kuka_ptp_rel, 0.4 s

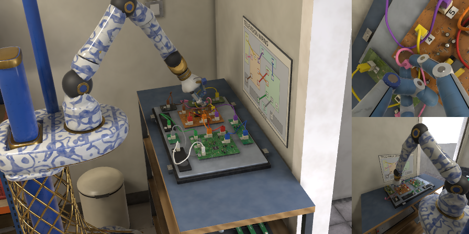R joints -21 36 -1 114 -76 15 -91, 574 124 69, 49 -9 -87, -87 -10 -48, 17, tips 0 28 102, 12 -1 148, -8 -5 145. Torso joints 590. Base. Camera 104 -1693 1053, 16 86 -49, 97 -22 -6

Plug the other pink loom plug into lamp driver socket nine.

PTP_REL {A1 24.04, A2 6.72, A3 26.36, A4 -12.89, A5 30.09, A6 18.68, A7 -37.52}
GRIP(1.9)
